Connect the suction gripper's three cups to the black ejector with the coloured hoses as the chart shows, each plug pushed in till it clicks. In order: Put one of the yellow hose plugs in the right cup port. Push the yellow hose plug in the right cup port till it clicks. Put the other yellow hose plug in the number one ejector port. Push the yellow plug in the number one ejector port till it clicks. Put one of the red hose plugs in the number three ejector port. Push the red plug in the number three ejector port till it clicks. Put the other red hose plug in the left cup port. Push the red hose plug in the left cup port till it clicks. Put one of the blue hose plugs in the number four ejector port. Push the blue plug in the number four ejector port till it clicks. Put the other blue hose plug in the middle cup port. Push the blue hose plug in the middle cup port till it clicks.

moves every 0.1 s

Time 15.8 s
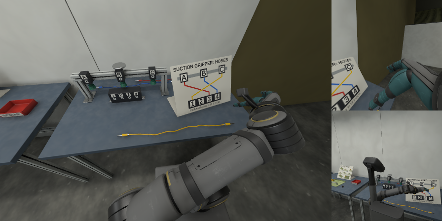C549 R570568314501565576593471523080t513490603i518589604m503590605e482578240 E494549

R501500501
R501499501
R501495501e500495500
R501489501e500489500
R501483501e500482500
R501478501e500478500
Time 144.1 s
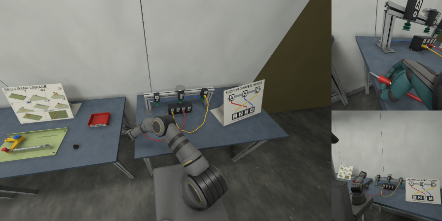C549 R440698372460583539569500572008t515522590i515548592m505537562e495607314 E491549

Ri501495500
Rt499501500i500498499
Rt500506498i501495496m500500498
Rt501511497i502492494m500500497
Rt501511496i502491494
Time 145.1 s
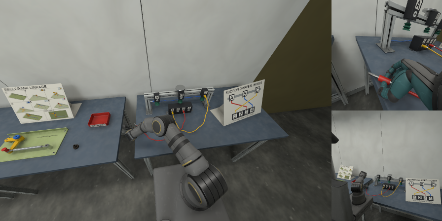C549 R440699371460583539569500572003t515526590i516546592m505537557e495607314 E491549

R501499501m500500498
R501499500
hold
Rt500506497i502491495m500500498
Rt500503498i501493496
Rm500501498
hold
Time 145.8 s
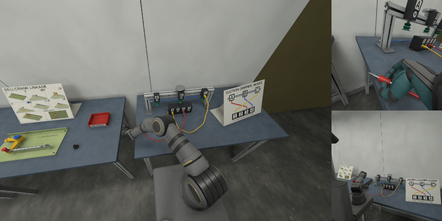C549 R440698371460583539569500572004t515525590i515546592m505538553e495606314 E491549

R501497501
R501494501500499501500
R503487501501500501500
R506481501501501502500
R511474501501504502500
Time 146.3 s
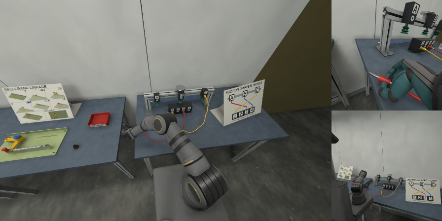C549 R441694372459582540570500572004t515525590i515546592m505538552e497603314 E491549

R516468502501507502500
R522463502500510501500
R527459502500513500500t500504498i502491495
R533458502499516499500t500506497i502490494
R537458502498519499500t500507496i502489493
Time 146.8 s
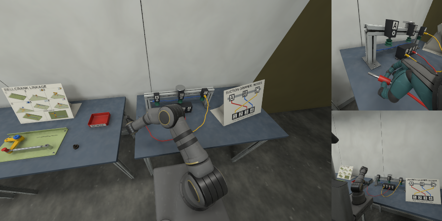C549 R453676373466581548582500557004t515526590i517546592m505538552e503589313 E491549

R538460504497520499500t500508496i501488492
R538464507496520498500t501509495i501487491
R537469511495518498500t501510495
R537474515494517498500
R535480518493515498500
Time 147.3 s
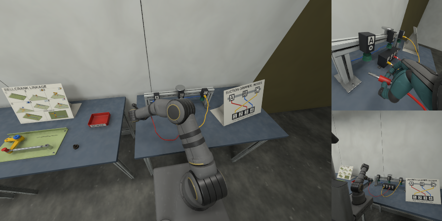C549 R471661377482585549595502531003t514526590i516546592m505538552e511580312 E491549

R532486521493513497500t501506497i501490494
R528491521493511498500t501503498i501493496
R524493519494509498500
R518495514495506499500
R513496510497504499500
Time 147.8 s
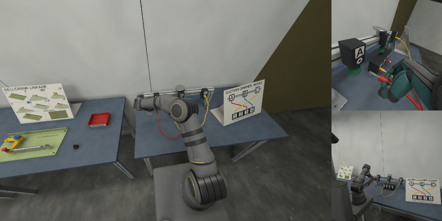C549 R482658385492590543599501516004t515526590i515546592m505538552e515581314 E491549

R508498506498503499500
R504498504
hold
hold
R501500500
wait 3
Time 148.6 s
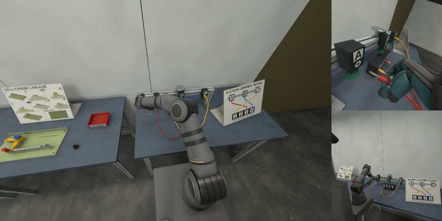C549 R484657386493591542599501514004t515526590i515546592m505538552e515582315 E491549

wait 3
R501499502
R501500505502500501500
R500501509503500501500
R500501511505500501500
R499501513505500500500
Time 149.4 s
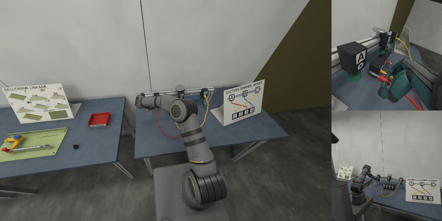C549 R483658389493589545599501515004t515526590i515546592m505538552e515584315 E491549

R500500513506500500500
R500501511505500501500
R500501508
R500500505502500501500
hold
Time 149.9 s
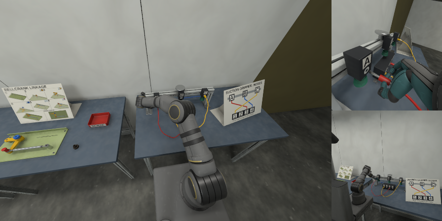C549 R483658394492586550599501514004t515526590i515546592m505538552e513586316 E491549

hold
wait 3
R501499501
R500499503
R500500505
R500500506
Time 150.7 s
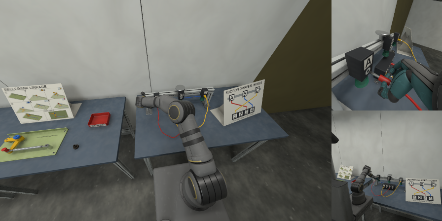C549 R483658395492586551599501514004t515526590i515546592m505538552e513586316 E491549

R501500506
R501499506
R501498505
hold
hold
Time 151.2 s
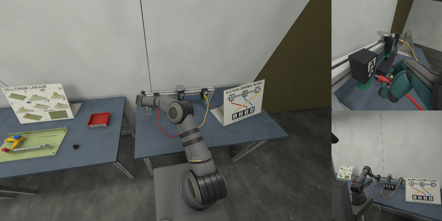C549 R483658397492586551599501514004t515526590i515546592m505538552e513588317 E491549

R501499501
hold
hold
hold
Rt500504498i502491495
R501500500t500507496i503488493m500500501
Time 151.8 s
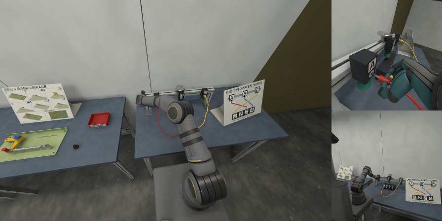C549 R483658397492586551599501514004t515525590i517546592m505538552e513588317 E491549

R501500502t500508496
R500500503
R500500505
R500500505
R500499506t501509496i503487492m500500499
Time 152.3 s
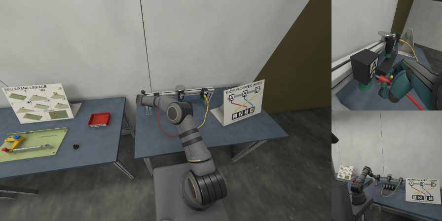C549 R483658399492586551599501514003t514526590i515546592m505538553e512590318 E491549

R499498507t501511494i503485490
R499498508t502513493i504483488
R499500508t503515492i504482487
Rt503517490i505480484
Rt503519489i505479483
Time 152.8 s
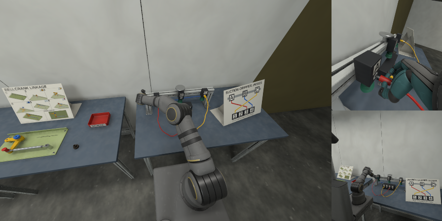C549 R482658401492586551599501514003t514526590i516546592m505538552e511591318 E491549

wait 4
R501500501t502510495i503488492
R501499500t500499500i500499500
Ri500501500
Rt500498500i500501500
R501500500t500498499i500501499
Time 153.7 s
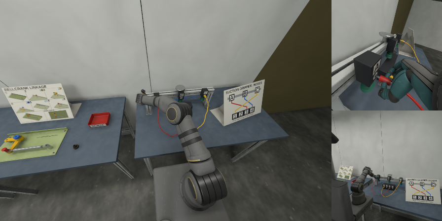C549 R482658400492586551599501514005t514525591i515548593m505538552e511591318 E491549

R501500499t500497499i500502499
R501500495501500500500t500496499i500503499
R502499490502500500500
R502499486503500500500t500500501i499504500m500499503
R502499486t500503501m500498506
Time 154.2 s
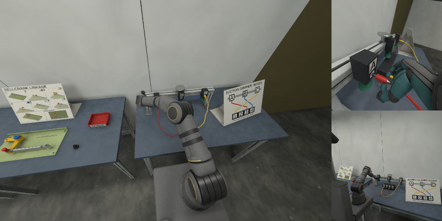C549 R483658397492585553599500514011t514520590i515552592m505538553e512588317 E491549

R502499490501500500500t501505500m500499507
Rt501503500i500501500m500500506
Rm500500504
Rm500500502
Rm500500502
Rt500502500i500497500
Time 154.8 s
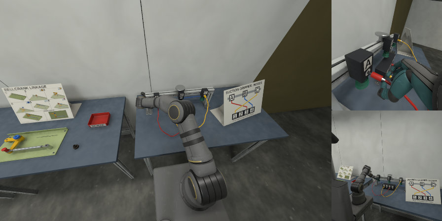C549 R483657395492584553599500514008t515525590i515554592m505536562e513586316 E491549

Rt500504500i500495500
Rt500504500i501495500
R501500501t500503500i501496500
Rt500502500
Rt500497500
Rt501504498i501494497m500500499
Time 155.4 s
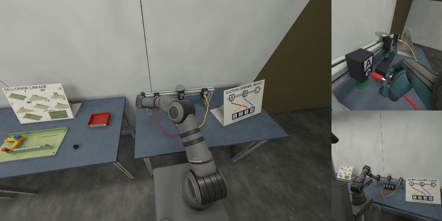C549 R483657395492584553599500514001t514528590i516548592m505536562e513586316 E491549

Rt501512493i502487492m500500497
Rt503520488i504482487
Rt502516491i503485490m500500497
Rt502515492i503486491m500500497
Rt502513493i503488493
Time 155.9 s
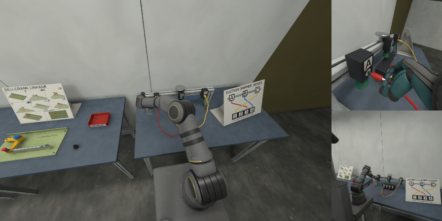C549 R483657395492584554599500514000t514529590i516545591m505536559e513586316 E491549

Rt501510495i502491495m500500497
Rt501508496i501493496
Rt501506497i501494497m500500497
R500500502t501505498i501496498
R500500504t501504499i501497499m500501499
R500500507t500503499
